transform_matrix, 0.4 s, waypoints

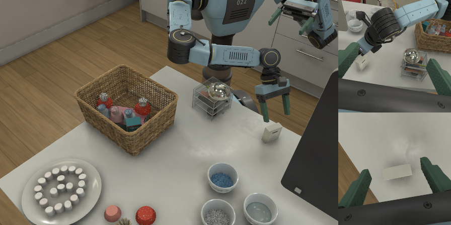R 576 -102 131, 56 2 -83, 2 -100 0, 80. L 365 28 347, 41 -85 -34, -91 -41 -8, 110. Camera 1140 -743 913, -65 26 -71, 37 93 0
right matrix: 0.826 0.024 0.563 0.576 0.018 -1.000 0.016 -0.102 0.563 -0.003 -0.826 0.131; gripper: 0.080
left matrix: 0.073 -0.910 0.408 0.365 -0.343 -0.407 -0.847 0.028 0.937 -0.078 -0.342 0.347; gripper: 0.110

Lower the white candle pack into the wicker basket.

right matrix: 0.825 0.030 0.564 0.577 0.024 -1.000 0.017 -0.098 0.564 -0.001 -0.826 0.130
left matrix: 0.073 -0.910 0.408 0.365 -0.342 -0.407 -0.847 0.028 0.937 -0.078 -0.341 0.346
